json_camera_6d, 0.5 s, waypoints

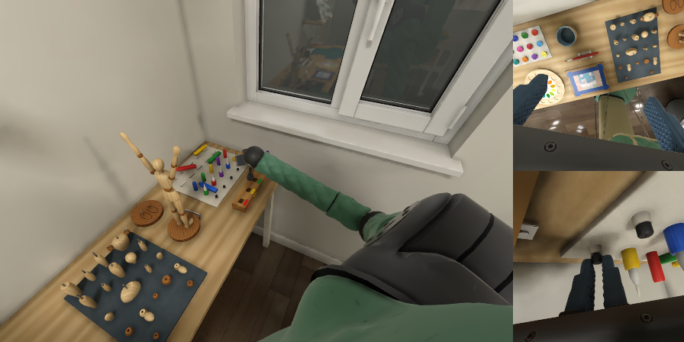R -61 -56 1065, -25 0 97, -94 23 -24, 10. L -548 -23 167, 0 72 69, 80 -41 43, 110. Base. Head -37 43. Camera 1512, 0 -72 -69
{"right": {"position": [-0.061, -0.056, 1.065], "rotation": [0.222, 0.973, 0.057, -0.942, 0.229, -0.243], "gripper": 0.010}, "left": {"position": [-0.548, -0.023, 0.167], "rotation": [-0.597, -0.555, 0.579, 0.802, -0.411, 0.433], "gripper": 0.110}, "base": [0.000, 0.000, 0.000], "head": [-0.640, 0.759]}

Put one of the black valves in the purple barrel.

{"right": {"position": [0.013, -0.138, 0.971], "rotation": [-0.123, 0.992, 0.037, -0.984, -0.127, 0.122], "gripper": 0.000}, "left": {"position": [-0.548, -0.023, 0.167], "rotation": [-0.597, -0.556, 0.578, 0.802, -0.411, 0.434], "gripper": 0.110}, "base": [0.000, 0.000, 0.000], "head": [-0.639, 0.759]}
